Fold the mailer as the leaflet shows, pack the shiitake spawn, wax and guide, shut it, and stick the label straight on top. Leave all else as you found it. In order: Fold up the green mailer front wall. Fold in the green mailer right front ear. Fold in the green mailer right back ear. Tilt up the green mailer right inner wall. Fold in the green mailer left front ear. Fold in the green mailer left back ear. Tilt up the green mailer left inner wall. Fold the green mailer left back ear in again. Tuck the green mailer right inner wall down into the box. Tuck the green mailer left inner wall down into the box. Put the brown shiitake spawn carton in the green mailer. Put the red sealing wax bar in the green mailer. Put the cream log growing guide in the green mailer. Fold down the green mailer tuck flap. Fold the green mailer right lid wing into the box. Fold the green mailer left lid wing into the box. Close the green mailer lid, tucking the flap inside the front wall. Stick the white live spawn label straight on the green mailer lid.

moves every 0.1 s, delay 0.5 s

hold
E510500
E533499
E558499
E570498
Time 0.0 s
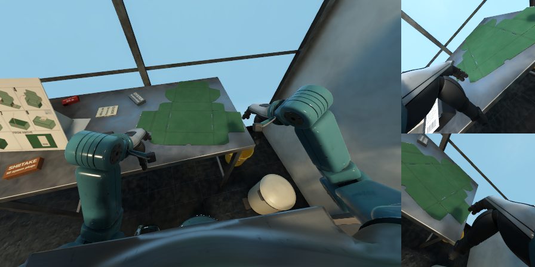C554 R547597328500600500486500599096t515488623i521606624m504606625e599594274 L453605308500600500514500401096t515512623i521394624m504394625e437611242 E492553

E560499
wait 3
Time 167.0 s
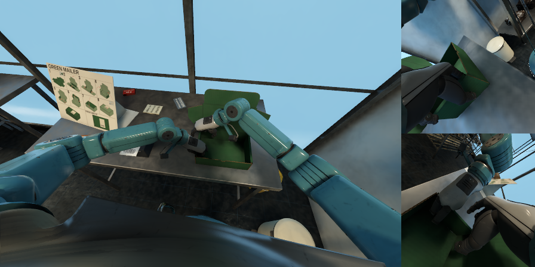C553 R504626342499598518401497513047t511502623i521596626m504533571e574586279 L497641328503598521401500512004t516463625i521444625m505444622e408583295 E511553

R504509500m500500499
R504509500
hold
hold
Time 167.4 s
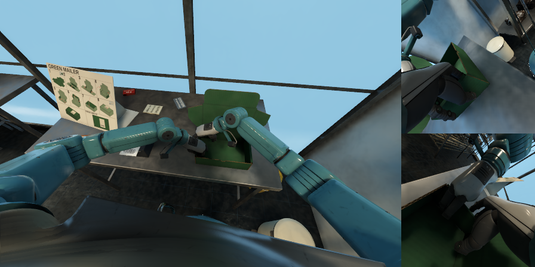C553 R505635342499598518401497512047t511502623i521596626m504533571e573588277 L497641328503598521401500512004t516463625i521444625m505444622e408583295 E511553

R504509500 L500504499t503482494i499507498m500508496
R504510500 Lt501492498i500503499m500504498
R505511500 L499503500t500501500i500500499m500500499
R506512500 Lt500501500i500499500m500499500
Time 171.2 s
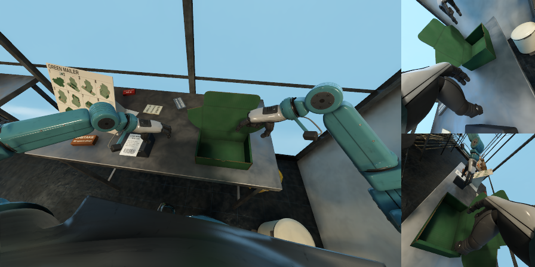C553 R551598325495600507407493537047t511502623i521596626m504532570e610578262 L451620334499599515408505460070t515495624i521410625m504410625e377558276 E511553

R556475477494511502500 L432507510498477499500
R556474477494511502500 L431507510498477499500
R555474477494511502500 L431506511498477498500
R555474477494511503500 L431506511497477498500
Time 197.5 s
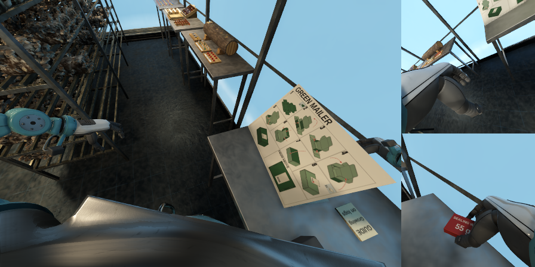C553 R661625325467587538575500566031t515512624i515572625m506545563e632563227 L412612325500600500435500424067t515494625i521412626m504412625e368525254 E511553

R482445484500478501500
R477447485500478500500
R471450486500478500500
R466453486500478501500
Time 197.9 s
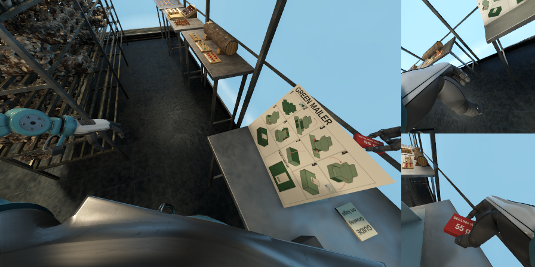C553 R657601318458587527554500584031t515512624i515572625m506545563e635551220 L412612325500600500435500424067t515494625i521412626m504412625e368525254 E511553

R463454486500477501500
R465457487500479500500e501502510
R478473491500487500500
R491490496500495501500
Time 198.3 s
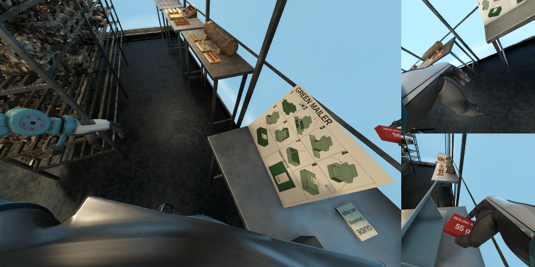C553 R649578311452587512525500597031t515512624i515572625m506545563e636542217 L412612325500600500435500424067t515494625i521412626m504412625e368525254 E511553

hold
hold
B499500499
B496497493
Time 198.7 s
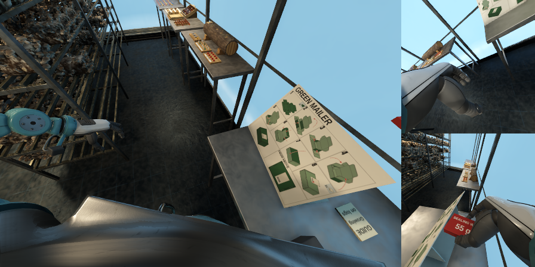C553 R634560305451587498495500600031t515512624i515572625m506545563e636541219 L412612325500600500435500424067t515494625i521412626m504412625e368525254 E511553

B491492480
B484487466
B477483454
B472480444
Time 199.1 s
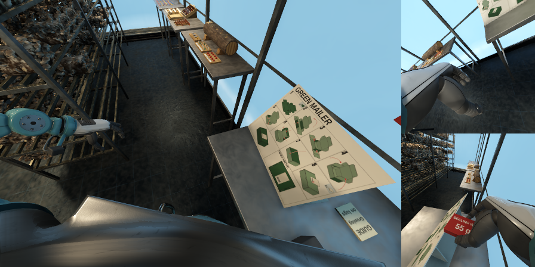C553 R633559304450587497493500600031t515512624i515572625m506545563e636541219 L412612325500600500435500424067t515494625i521412626m504412625e368525254 E511553

B468477436
B466475431
B464475429
B465476430
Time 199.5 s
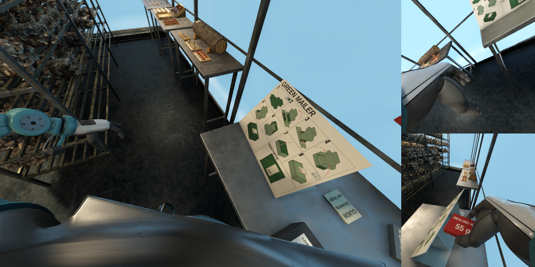C553 R633559304450587496493500600031t515512624i515572625m506545563e635541223 L412612324500600500435500424067t515494625i521412626m504412625e367525252 E511553

B467477434
B470478440
B474481448
B480485458
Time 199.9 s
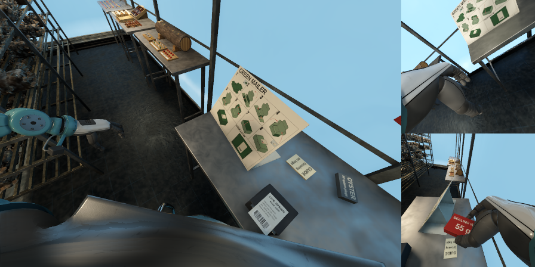C553 R633559304450587497493500600031t515512624i515572625m506545563e635541225 L412612325500600500435500424067t515494625i521412626m504412625e366525252 E511553

R499500501 B486490471
B493495485
B498497493
B498492488
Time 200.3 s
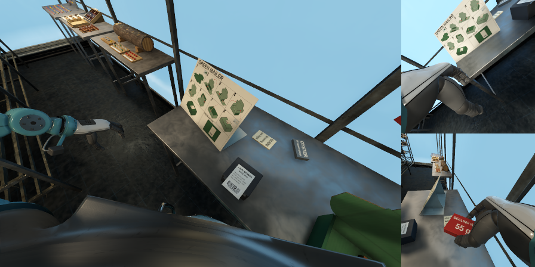C553 R633559304450586497493499600031t515512624i515572625m506545563e635541224 L412612325500600500435500424067t515494625i521412626m504412625e367525253 E511553

B495484475
B492475460
B490467448
B487462439
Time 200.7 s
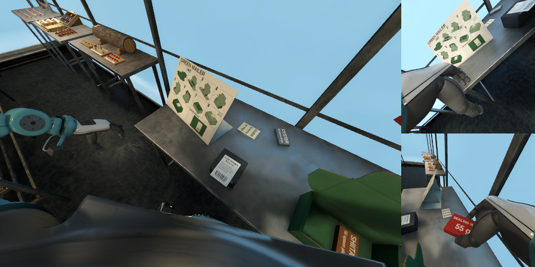C553 R633559304450587497493499600031t515512624i515572625m506545563e636541220 L412612325500600500435500424067t515494625i521412626m504412625e368525254 E511553

B485459434
B485457430
B485456429
B485458431
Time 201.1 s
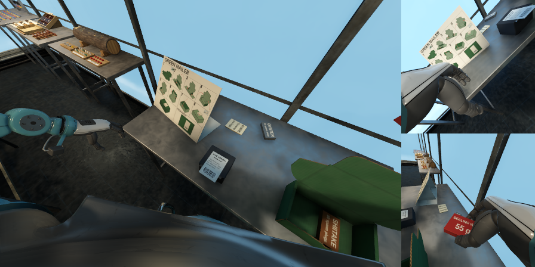C553 R633559304450587497493500600031t515512624i515572625m506545563e635541223 L412612325501600500435500424067t515494625i521412626m504412625e366525252 E511553

B486461436
B488465443
B490471453
B493479465
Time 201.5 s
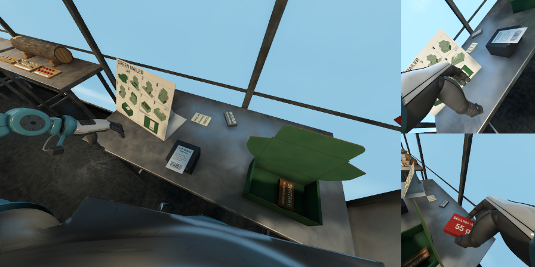C553 R633559304450587497493500600031t515512624i515572625m506545563e634541224 L412612325500600500435500424067t515494625i521412626m504412625e365525251 E511553

B496487478
hold
hold
Rt500514498m500500499
